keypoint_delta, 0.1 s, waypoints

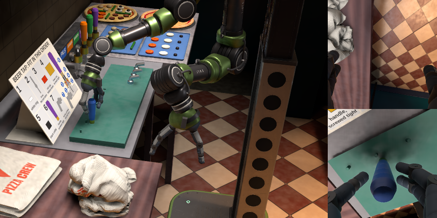R -223 924 1599, 0 100 0, 47 0 88, 42, tips 0 -30 145, 12 29 147, -12 29 147. L 89 827 1179, -12 98 -15, 99 10 -13, 126, tips 0 75 145, 12 -74 147, -12 -74 147. Base. Camera 994, 3 50 87, 100 -6 0

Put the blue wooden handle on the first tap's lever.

R500515500502501506499500497t500500500i500500500m500500500 L500499500501500502501501502
